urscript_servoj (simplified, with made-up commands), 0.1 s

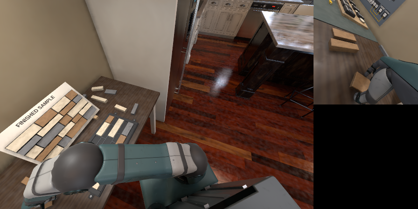R joints -80 53 85 4 -5, 160 663 837, 5 -1 -100, 11 99 0, 34, tips 15 13 124, 15 81 126, 7 44 74. Torso joints 629. Base. Camera 10 149 1573, 57 -20 -80, -33 -94 0
servoj([-1.4027, 0.9260, 1.4902, 0.0782, -0.0788])
rq_move(164)
set_thumb([0.015, 0.013, 0.124])
set_index([0.015, 0.081, 0.126])
set_middle([0.007, 0.044, 0.074])
set_torso([0.629])
set_base([0.000, 0.000, 0.0000])

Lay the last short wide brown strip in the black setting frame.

servoj([-1.4115, 0.9246, 1.4946, 0.0649, -0.2308])
rq_move(165)
set_thumb([0.016, 0.013, 0.124])
set_index([0.015, 0.080, 0.126])
set_base([0.000, 0.000, 0.0003])
